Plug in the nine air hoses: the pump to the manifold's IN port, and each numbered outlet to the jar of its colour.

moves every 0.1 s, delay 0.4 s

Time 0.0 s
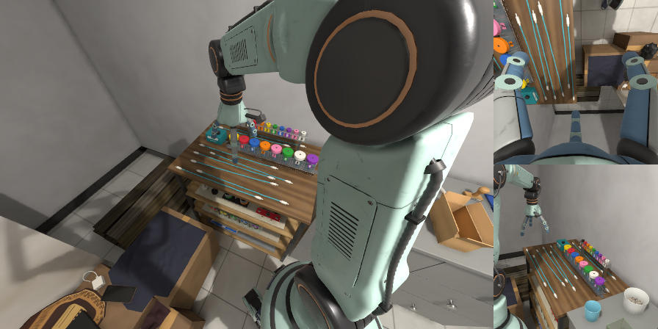C548 R488596362500600500417500444142t500418647i571541647m429541647e528513286 E466548

hold
B501501497
B502503490
B504505481
B506508472
B508511462
B510513453
B512515446
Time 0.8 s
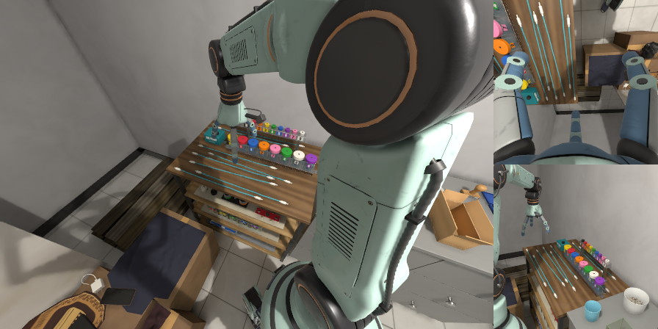C548 R488596362500600500417500444142t500418647i571541647m429541647e528513286 E466548

B514517440
B515519434
B516520429
B517520425
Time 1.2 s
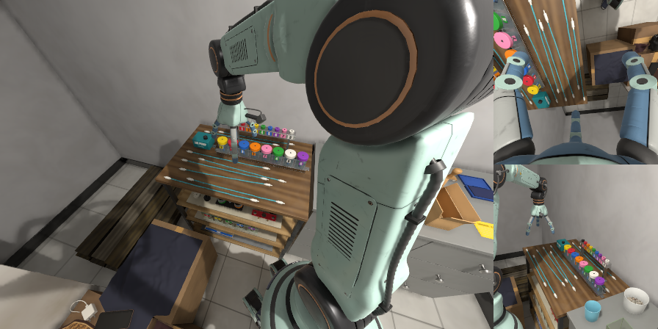C548 R488596362500600500417500444142t500418647i571541647m429541647e528513286 E466548

B518521422
B518521422
B518521421
B518521422
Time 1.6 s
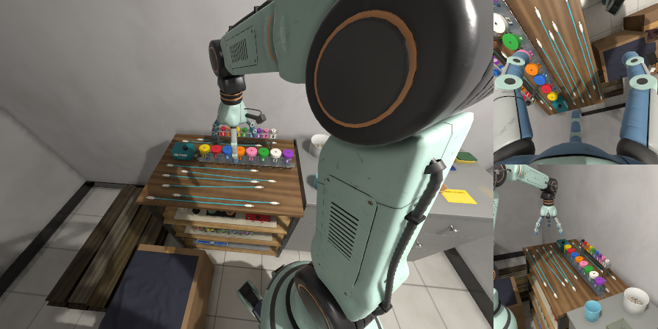C548 R488596362500600500417500444142t500418647i571541647m429541647e529513286 E466548

B518521424
B517520427
B515519431
B514517437
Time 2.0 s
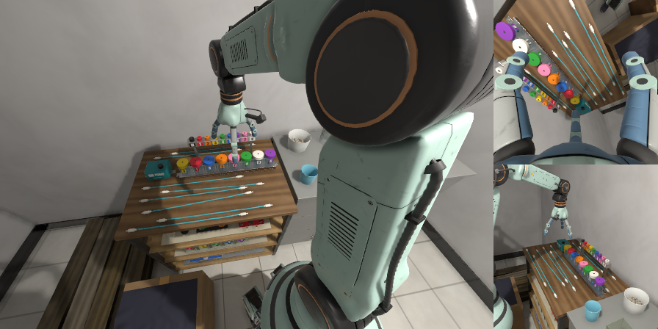C548 R488596362500600500417500444142t500418647i571541647m429541647e528513286 E466548

B512516444
B511514451
B509512459
B507509467
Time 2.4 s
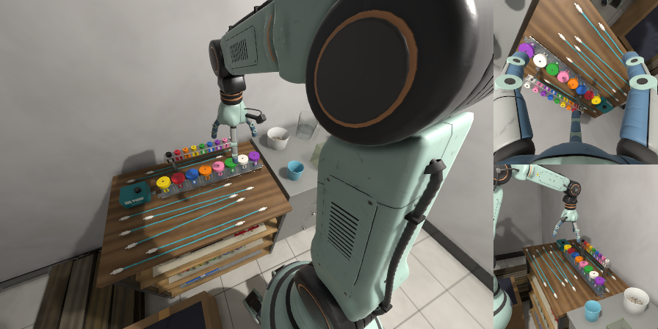C548 R488596362500600500417500444142t500418647i571541647m429541647e528513286 E466548

B505506476
B503504486
hold
hold
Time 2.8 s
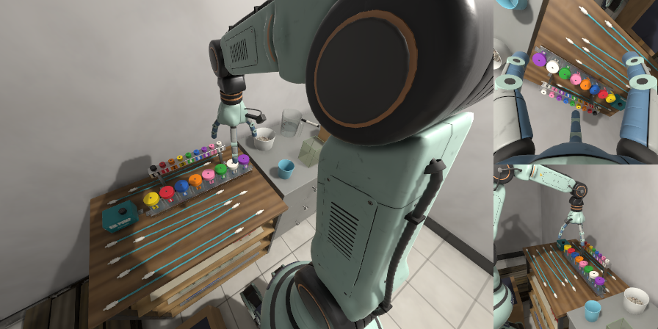C548 R488596362500600500417500444142t500418647i571541647m429541647e528513286 E466548

hold
hold
hold
hold
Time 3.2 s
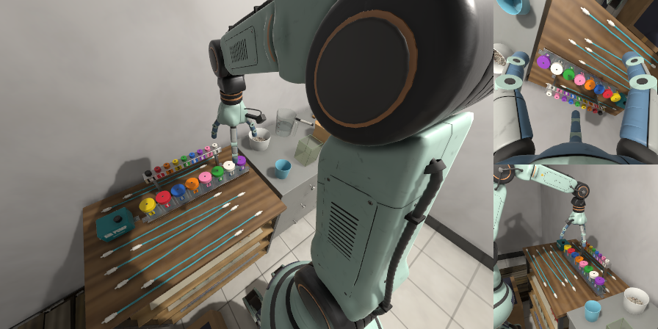C548 R488596362500600500417500444142t500418647i571541647m429541647e528513286 E466548

R500496500
R500489501e500489500
R499483501e500480501
R498485502e500479501
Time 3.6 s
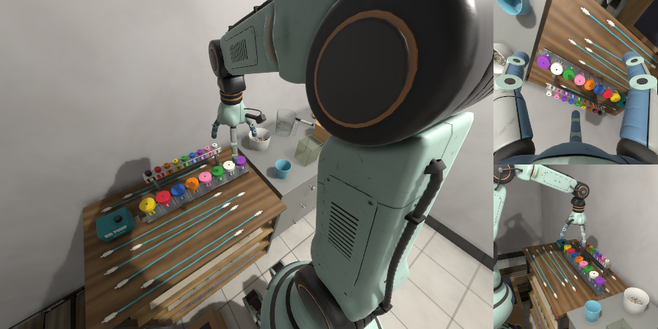C548 R488596362500600500417500444142t500418647i571541647m429541647e528513286 E466548

R500497501e500488501
R502501498
hold
hold
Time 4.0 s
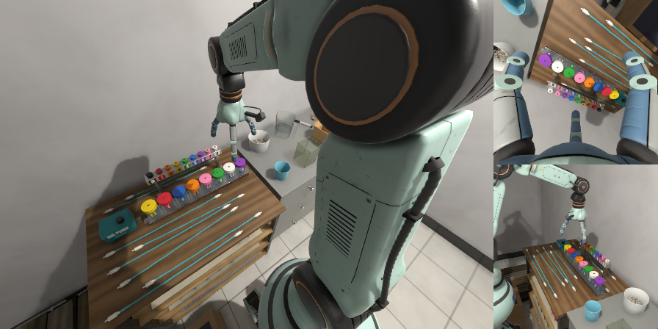C548 R488596362500600500417500444142t500418647i571541647m429541647e527512287 E466548

hold
hold
E510501
E535503
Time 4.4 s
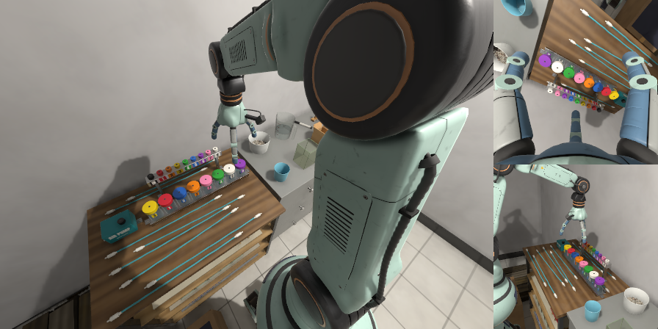C548 R488597362500600500417500444142t500418647i571541647m429541647e527512287 E466548

E566505
E589506
E593506
E575505
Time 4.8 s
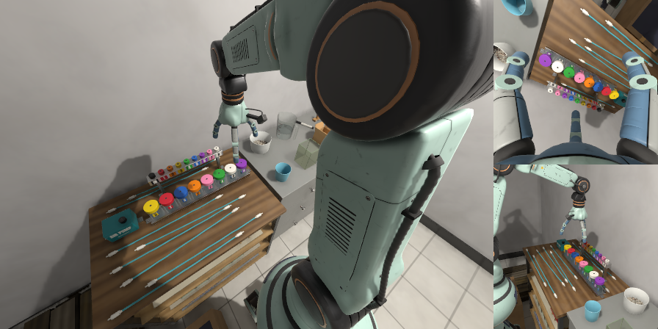C548 R494597362500600500415500448142t500418647i571541647m429541647e530512286 E469548

hold
hold
hold
hold
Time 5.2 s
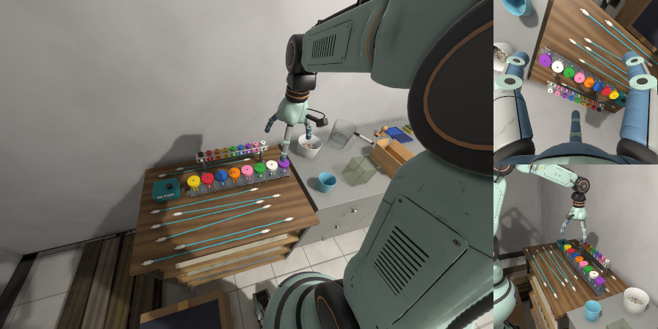C550 R546596354500600500401500485142t500418647i571541647m429541647e549512270 E492550

hold
hold
hold
R499495499500500499500t500509500i492495500m508495500
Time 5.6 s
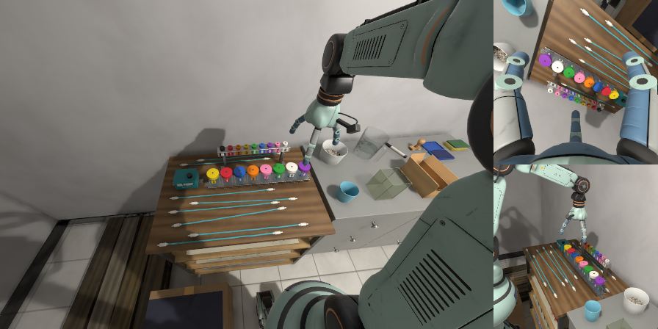C550 R551596352500600500401500489142t500418647i571541647m429541647e550511268 E494550

R498491496500500496500t500512500i490494500m510494500
R495496490501500491500t500511500i491495500m509495500
R492507484501500487500t500508499i491495499m509495499
R490524478502500484500t500506500i491495500m509495500
R490541475502501482500t500505500i491495500m509495500
R490551475501501483500t500506500i490494500m510494500
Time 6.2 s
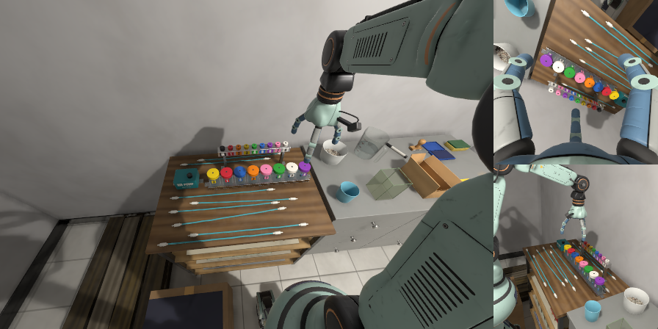C550 R550594351505600501401505489128t500428647i562536647m438536647e549511265 E494550

R491556476501500485500t500507500i490494500m510494500
R492557477502500486500t500508500i490494500m510494500
R493558478502500487500t500508500i490494500m510494500
R494558479501500488500t500508500i490494500m510494500
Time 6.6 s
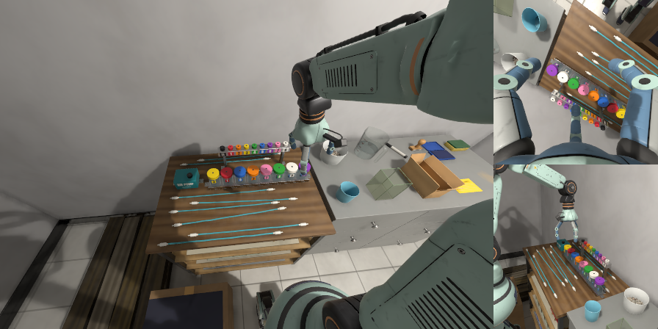C550 R547607341529596503405529490106t500436647i552530647m448530647e547510263 E494550

R496558480501501488500t500508500i489494500m511494500
R498559481501501487500t500508500i489494500m511494500
R501559483501500488500t500511500i489494500m511494500
R505555487502500489500t500512500i489494500m511494500
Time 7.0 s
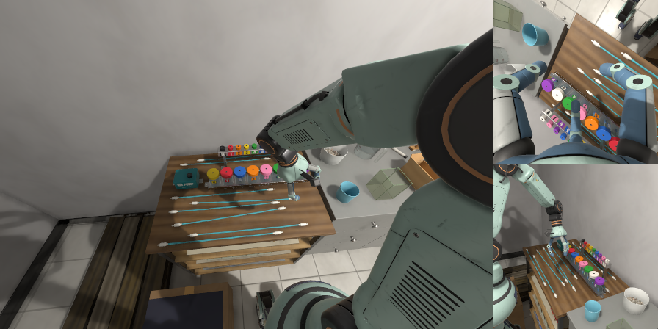C550 R544635330551586505415551491078t500447647i538522647m462522647e538515276 E494550

R508551490502500490500t500512500i490494500m510494500
R509538494501500494500t500512500i495497500m505497500
R509525497501500497500t500513500i496498500m504498500
R506513499t500504500i497498499m503498499
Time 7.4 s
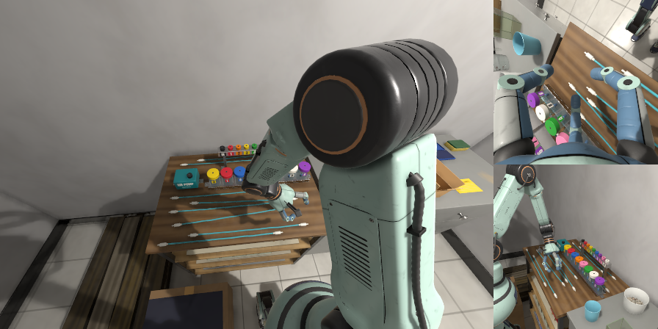C550 R545658323565576506425565492053t500458647i527515647m473515647e521532296 E494550

R502503500500500500500t500510495i484491492m516491492
Rt500505500i500500499m500500499
Rt500510497i490494495m510494495
Rt500517492i482490488m518490488
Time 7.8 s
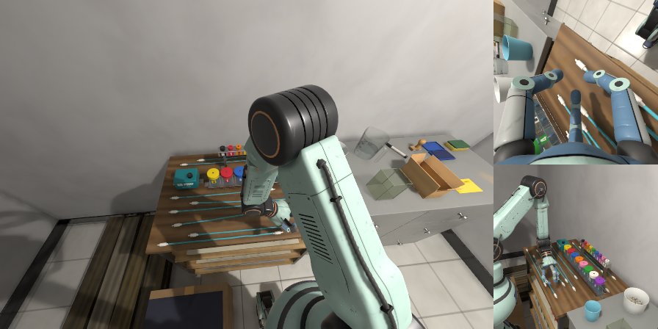C550 R549673321572569507431572493032t500474647i519511647m481511647e515544305 E494550

Rt500498502i506504503m494504503
Rt500492504i512507506
Ri512508506m488508506
hold
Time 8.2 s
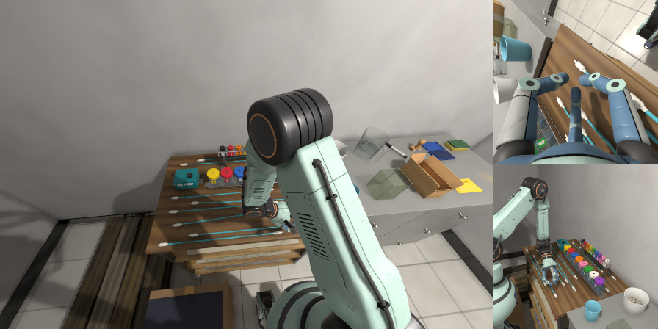C550 R549673321571570507431572493003t500486642i506503641m494503641e515544305 E494550

hold
hold
R506507500500501499500i499500500m501500500
R512514500t500507497i490494495m510494495
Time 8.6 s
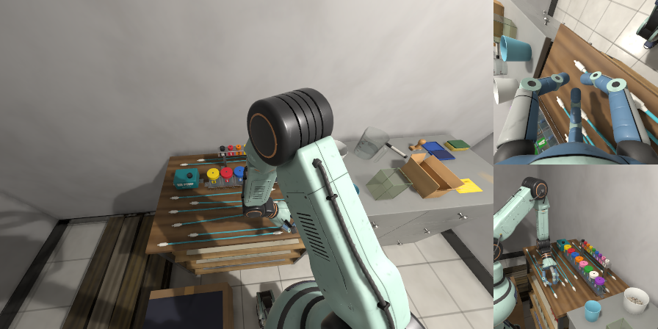C550 R549673321571570507431572493026t500479646i518510646m482510646e515544305 E494550

R515519500500501498500t500502500i498499500m502499500
R516522499t500510496i487493493m513493493
R512520499t500499502i504502502m496502502
R507516500
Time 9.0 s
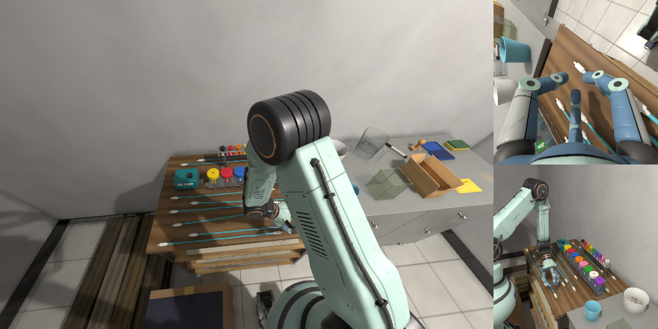C550 R552677321572569506432573494017t500482645i513508644m486508644e515547308 E494550

R504512500500500500500
R502507501t500498501
R501504500
Ri502504502m497504502
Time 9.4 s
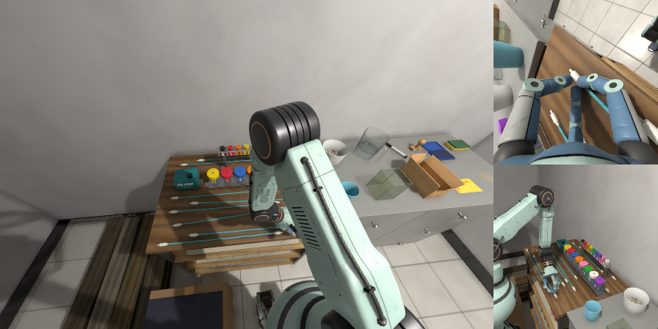C550 R557685320573568506432574494018t500482646i515508645m485508645e516555314 E494550

Ri502506503m497506503
Ri503507503m497507503
Rt500505500i489497500m511497500
Ri476490484m524490484
Ri477491484m522491484
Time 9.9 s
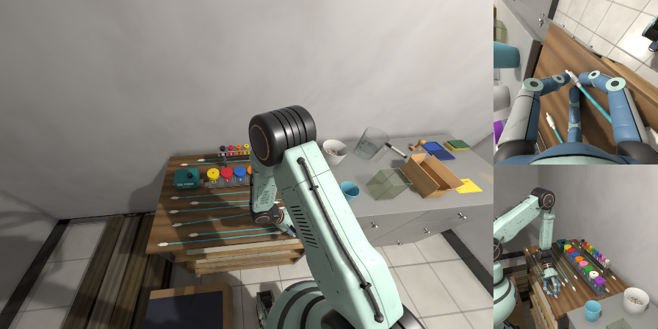C550 R557686321573568506432573494018t500481647i515505645m485505645e516556315 E494550

Ri482495487m518495487
Rt500504499i482498489m518498489
Rt500507498
Rt500509497
hold
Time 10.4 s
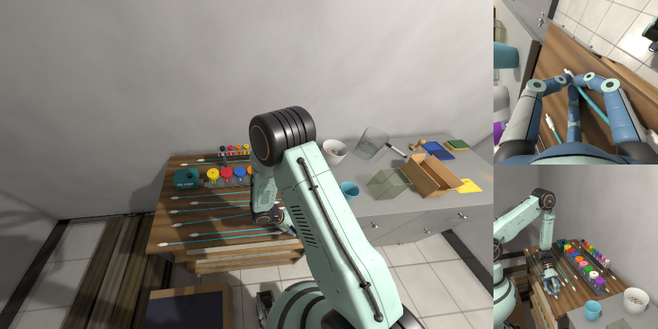C550 R557687320573568506433574494007t500484647i509500642m491500642e516557315 E494550

hold
hold
R498494500499501500500
R497486501498503501500
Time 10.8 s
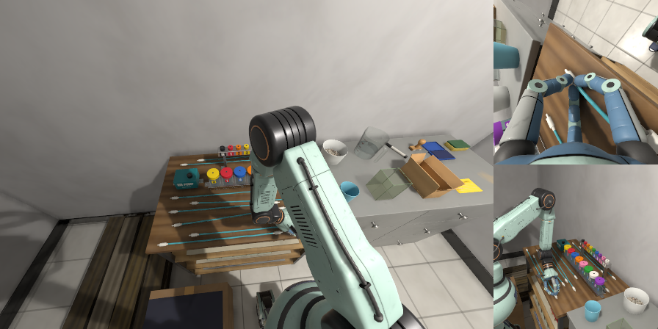C550 R557687320573568506433574494006t500486647i509502643m491502643e516557315 E494550

R498479502496507502500
R498476503493511504500
R498475505489516507500
R499475506487520511500
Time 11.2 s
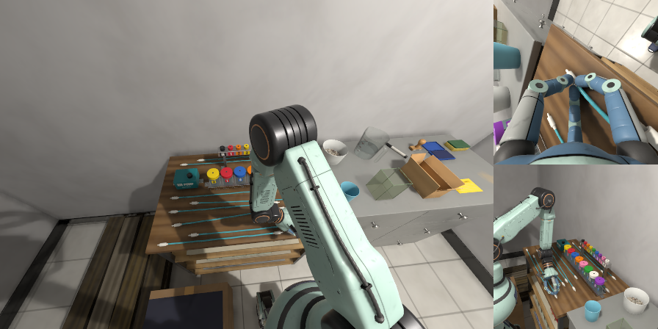C550 R557684321573568504432573495006t500487647i509503643m491503643e517554314 E494550

R501476507488522516500
R501477507490523521500
R501478506493522524500
R502480506498520526500
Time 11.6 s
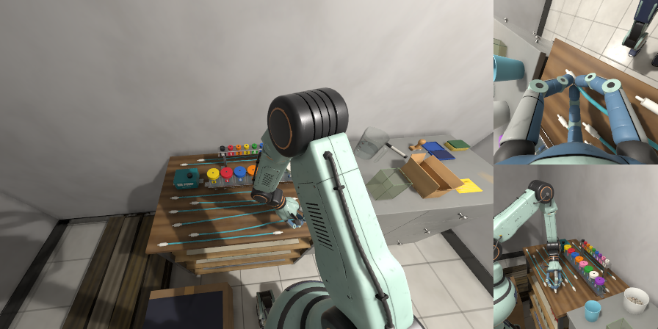C550 R556671322560575473422563503006t500487647i509503643m491503643e527544311 E494550

R502481505503520527500
R501482504507519526500
R501484504512518525500
R500485504517518524500
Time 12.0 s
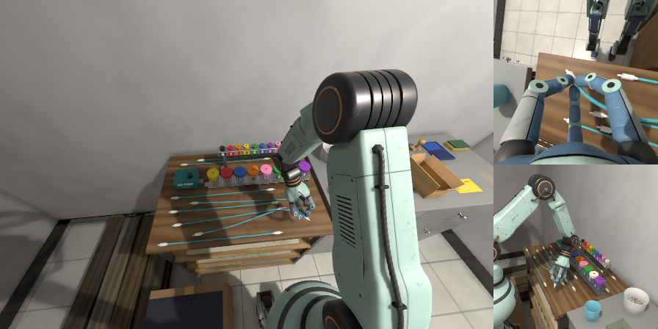C550 R555662324517588455409531527005t500487647i509503643m491503643e545535307 E494550

R500486504520517520500
R499487505522516517500
R497489507522516513500
R495489510522515509500
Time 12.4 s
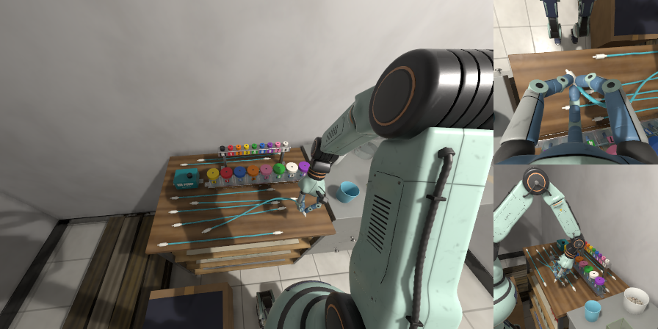C550 R554656326477593471414495551005t500487647i509503643m491503643e559526296 E494550

R492489515520514506500
R488490520518513504500
R482491530516512502500
R477491538513510501500
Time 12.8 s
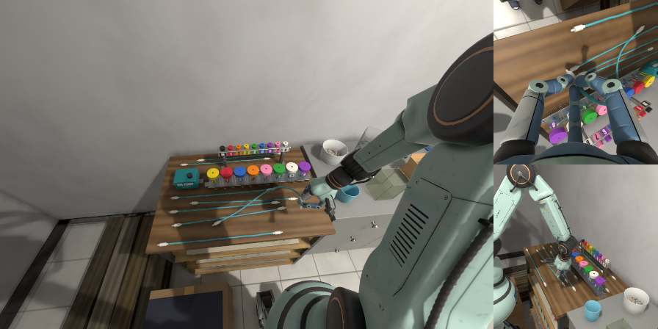C550 R553651331456589510432460562005t500487647i509503643m491503643e563519284 E494550

R473494544510507500500
R470497548507505500500
R469502550504503501500
R469506550502502501500
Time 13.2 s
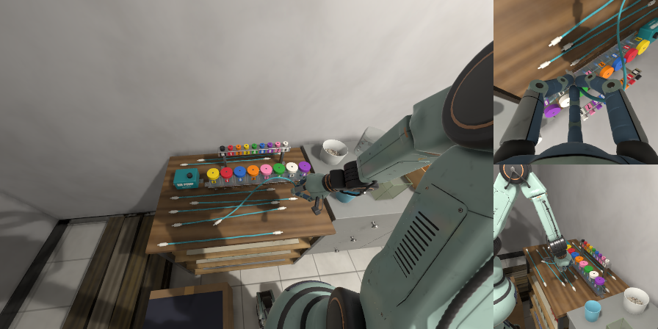C550 R546646344458582538445443561005t500487647i509503643m491503643e559518282 E494550

R472510546
R475512539
R481511527
R487508517
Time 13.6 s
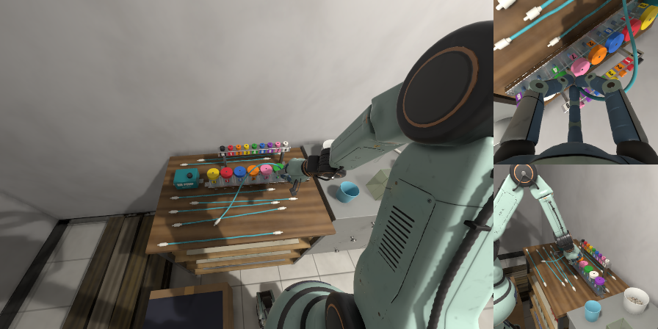C550 R533647365460580545448439560005t500487647i509503643m491503643e554523292 E494550

R493504509
R497502503501500500500
hold
hold
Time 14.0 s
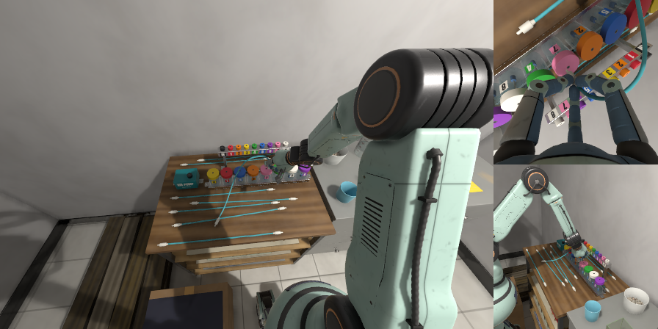C550 R525652378460579546448439560005t500487647i509503643m491503643e550529301 E494550

hold
hold
hold
R500502501
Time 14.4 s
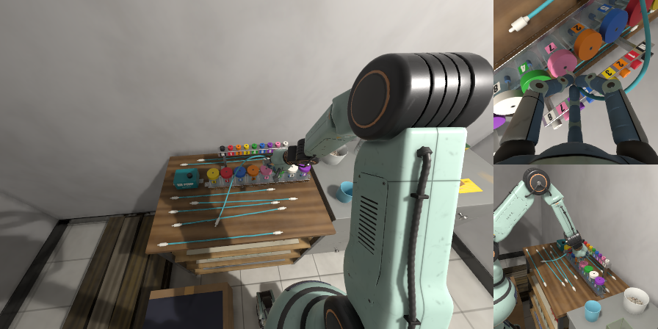C550 R524652378460579546448439560005t500487647i509503643m491503643e550530301 E494550

R499504502
R499505502
R499505502
R499505502
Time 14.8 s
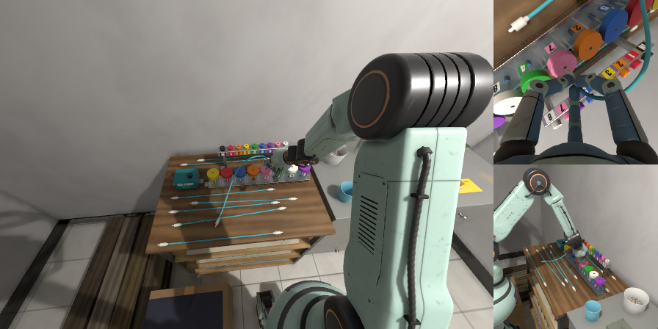C550 R524653378460579546448439560005t500487647i509503643m491503643e550530302 E494550

R500503503
R500502503
R500502502
R500502502
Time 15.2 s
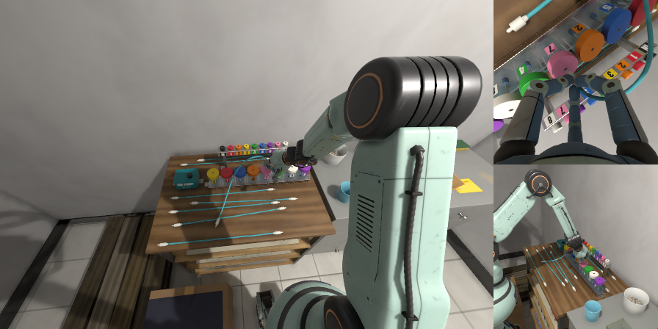C550 R524655379460579546448439560005t500487647i509503643m491503643e549532303 E494550

R500502502
R500502501
R500503500
R500505499
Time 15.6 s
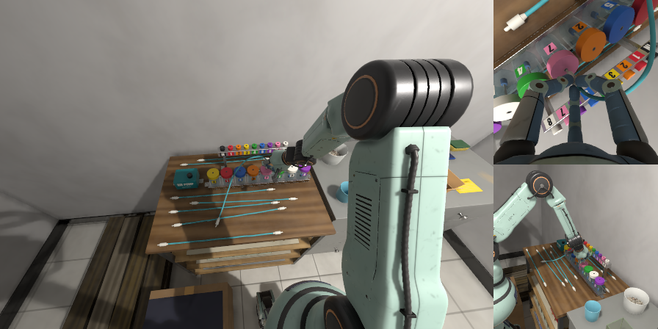C550 R524656381460579546448439560005t500487647i509503643m491503643e549533304 E494550

R500505499
R500504500
hold
hold
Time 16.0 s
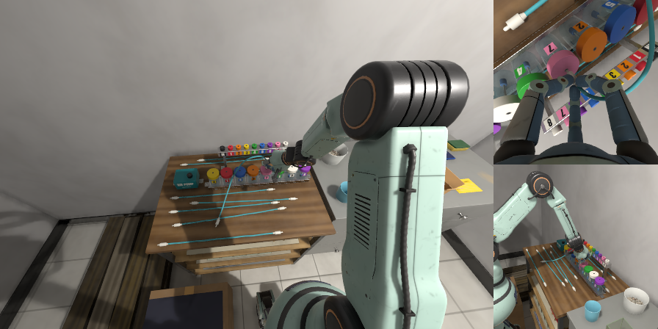C550 R524657381460579547448439560005t500488647i509504643m491504643e549533305 E494550

R500507500499500500500
R500510500
R500511500
R500512499t500495501
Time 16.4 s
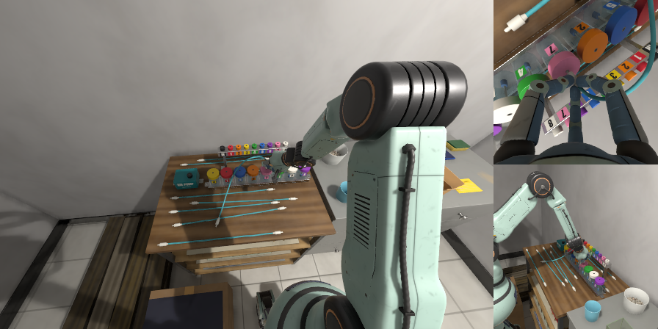C550 R524657381460579547448438560005t500489646i509504643m491504643e549533305 E494550

R500513499t500491502
R500514499t500488503
R500514499t500497501
R501511498t500503499
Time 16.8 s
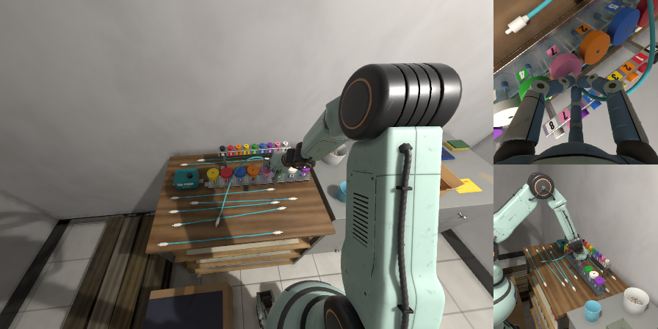C550 R524659381459578547449438559007t500488646i509507643m491507643e549534307 E494550

Rt500508498
R501510498t500504499
R501510498
R501510498
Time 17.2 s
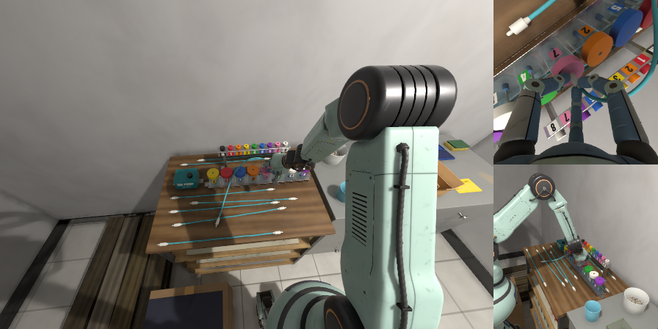C550 R524660380459578547449438559012t500483647i509508643m491508643e550535308 E494550

R501509498
R501508498
R500504500
R498500501
R498498501
R499496501
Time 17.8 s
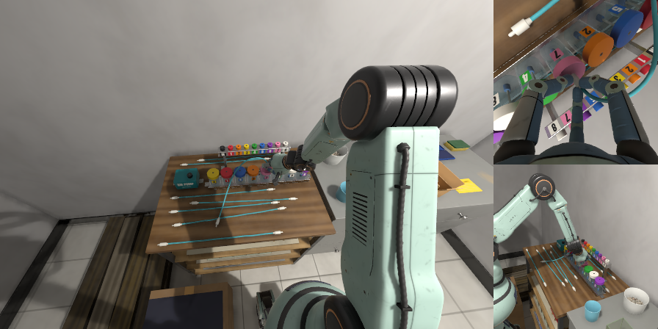C550 R525660380459578547449438559010t500487646i509509643m491509643e550535307 E494550

Ri482494489
Rm518496489
R500499499
hold
